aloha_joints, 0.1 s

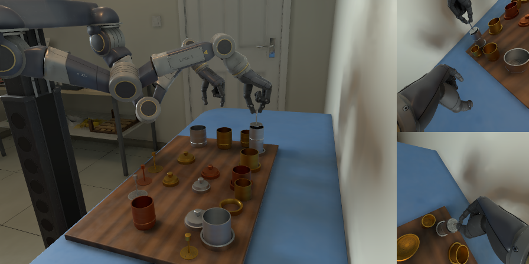R joints -37 75 22 31 -19 -66 -4, 659 158 172, 0 0 -100, 87 50 0, 1, tips 16 35 124, 16 57 125, 6 44 68, -10 41 61, -22 40 55. L joints -6 35 48 110 3 -111 -51, 455 339 133, 0 0 -100, -98 18 0, 37, tips 15 -11 125, 15 -83 125, 6 -43 74, -10 -40 66, -22 -39 60. Torso joints 570. Base. Camera 815 -764 458, -34 87 -36, 94 35 -5
[-0.109, 0.618, 0.841, 1.914, 0.054, -1.929, -0.883, 0.39, 0.015, -0.011, 0.125, 0.015, -0.083, 0.125, 0.006, -0.043, 0.074, -0.010, -0.040, 0.066, -0.022, -0.039, 0.060, -0.649, 1.303, 0.378, 0.540, -0.332, -1.157, -0.070, 0.01, 0.016, 0.035, 0.124, 0.016, 0.057, 0.125, 0.006, 0.044, 0.068, -0.010, 0.041, 0.061, -0.022, 0.040, 0.055, 0.570, 0.000, 0.000, 0.000]

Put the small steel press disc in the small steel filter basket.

[-0.109, 0.618, 0.841, 1.914, 0.054, -1.929, -0.883, 0.39, 0.015, -0.011, 0.125, 0.015, -0.083, 0.125, 0.006, -0.043, 0.074, -0.010, -0.040, 0.066, -0.021, -0.039, 0.059, -0.647, 1.294, 0.378, 0.537, -0.329, -1.146, -0.072, 0.00, 0.017, 0.040, 0.123, 0.017, 0.053, 0.124, 0.006, 0.043, 0.068, -0.010, 0.040, 0.062, -0.021, 0.040, 0.055, 0.570, 0.000, 0.000, 0.000]
